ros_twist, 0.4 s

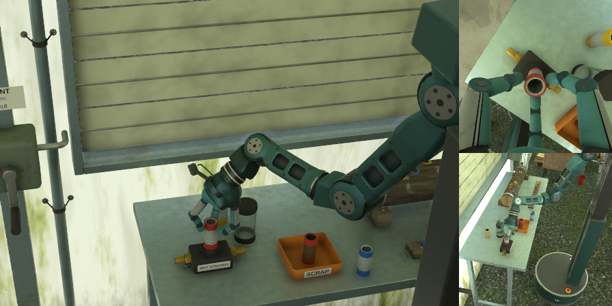R 470 336 123, 17 15 -97, 20 -97 -11, 37, tips 0 -31 151, 24 14 150, -19 11 149. Base. Camera -962 666 1254, 82 -21 -53, -23 -97 2

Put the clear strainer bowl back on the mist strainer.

twist: {linear: {x: 0.075, y: -0.088, z: 0.083}, angular: {x: 0.03, y: 0.02, z: -0.35}}
gripper: {position: 0.084}
thumb: {thumb_x: 0.000, thumb_y: -0.029, thumb_z: 0.003}
index: {index_x: 0.031, index_y: 0.016, index_z: 0.002}
middle: {middle_x: -0.035, middle_y: 0.019, middle_z: 0.003}
cmd_vel: {linear: {x: 0.000, y: 0.000}, angular: {z: 0.000}}
